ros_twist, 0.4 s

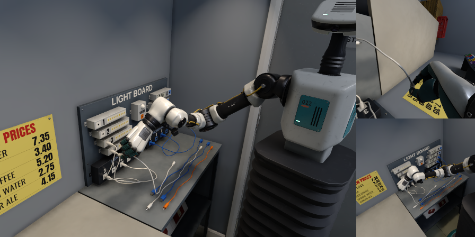R 499 -464 241, 39 -62 -68, 71 67 -21, 0, tips 15 36 124, 16 57 126, 7 45 63, -10 43 56, -22 42 51. Base. Camera 900 193 701, -66 -65 -38, -71 70 6

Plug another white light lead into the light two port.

twist: {linear: {x: -0.048, y: -0.232, z: 0.027}, angular: {x: -0.15, y: -0.10, z: -0.80}}
gripper: {position: 0.000}
thumb: {thumb_x: -0.004, thumb_y: -0.011, thumb_z: 0.006}
index: {index_x: -0.002, index_y: 0.013, index_z: 0.007}
middle: {middle_x: 0.000, middle_y: 0.000, middle_z: 0.000}
ring: {ring_x: 0.000, ring_y: 0.000, ring_z: 0.000}
little: {little_x: 0.000, little_y: 0.000, little_z: 0.000}
cmd_vel: {linear: {x: 0.000, y: 0.000}, angular: {z: 0.000}}
